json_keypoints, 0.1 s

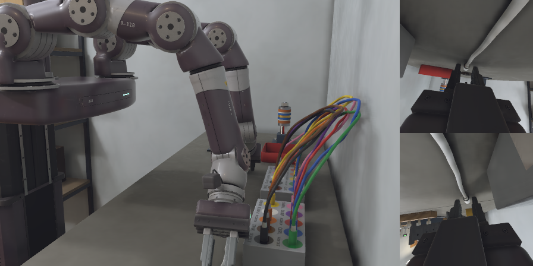R 492 -284 906, 4 -70 -72, 100 7 0, 27. L 445 372 904, -5 74 -67, -100 -7 0, 27. Base. Camera 612 -810 1257, -27 94 -20, 96 27 0
{"right": {"points": [487.1, -200.8, 991.5, 468.8, -286.0, 905.7, 515.7, -282.9, 905.5]}, "left": {"points": [451.1, 283.3, 984.0, 421.1, 370.5, 903.6, 468.4, 373.7, 903.5]}, "base": [0.0, 0.0, 0.000]}

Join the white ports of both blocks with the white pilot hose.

{"right": {"points": [487.6, -205.0, 985.4, 469.5, -290.1, 899.6, 516.4, -287.0, 899.4]}, "left": {"points": [450.5, 287.4, 978.7, 420.8, 374.7, 898.3, 468.1, 377.9, 898.2]}, "base": [0.0, -0.1, 0.000]}
